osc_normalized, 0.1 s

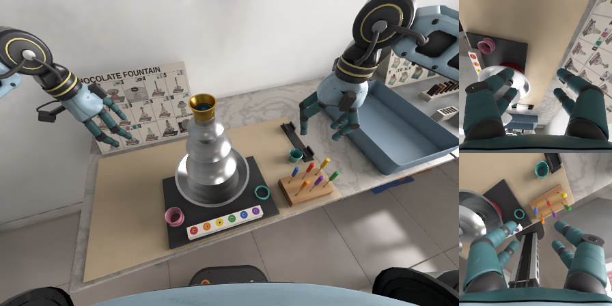R 423 -233 322, -1 2 -100, -25 -97 -1, 56, tips 18 -36 131, 19 36 131, -19 36 131, -19 -36 131. L 483 279 279, 11 -23 -97, 91 42 0, 65, tips 18 40 131, 19 -41 131, -19 -40 131, -19 40 131. Base. Head -3 54. Camera 127 -3 641, 59 -3 -81, -5 -100 0

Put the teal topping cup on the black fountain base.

[0.114, -0.038, -0.078, 0.001, 0.006, -0.145, -0.02, 0.000, 0.000, 0.000, 0.000, 0.000, 0.000, 0.000, 0.000, 0.000, 0.000, 0.000, 0.000, 0.000, 0.000, 0.000, 0.000, 0.000, 0.000, -0.16, 0.000, 0.000, 0.000, 0.000, 0.000, 0.000, 0.000, 0.000, 0.000, 0.000, 0.000, 0.000, 0.000, 0.000, 0.000, 0.000, 0.000]
